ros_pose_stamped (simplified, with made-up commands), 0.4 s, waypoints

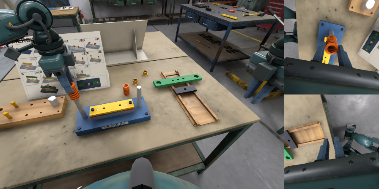R 388 -332 213, -1 -1 -100, -97 -26 1, 15. L 451 245 207, 0 0 -100, 97 26 0, 33. Base. Head 0 43. Camera 112 0 482, 73 0 -68, 0 -100 0
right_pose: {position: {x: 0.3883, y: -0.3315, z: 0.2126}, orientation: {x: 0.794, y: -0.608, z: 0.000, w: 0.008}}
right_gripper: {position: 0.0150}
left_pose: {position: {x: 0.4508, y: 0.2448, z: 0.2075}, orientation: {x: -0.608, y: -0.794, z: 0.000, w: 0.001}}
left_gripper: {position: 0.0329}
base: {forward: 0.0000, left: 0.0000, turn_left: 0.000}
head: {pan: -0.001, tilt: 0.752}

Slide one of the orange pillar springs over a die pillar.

right_pose: {position: {x: 0.3882, y: -0.3316, z: 0.2126}, orientation: {x: 0.794, y: -0.608, z: 0.000, w: 0.008}}
left_pose: {position: {x: 0.4505, y: 0.2438, z: 0.1389}, orientation: {x: -0.608, y: -0.794, z: 0.000, w: -0.005}}
left_gripper: {position: 0.0005}
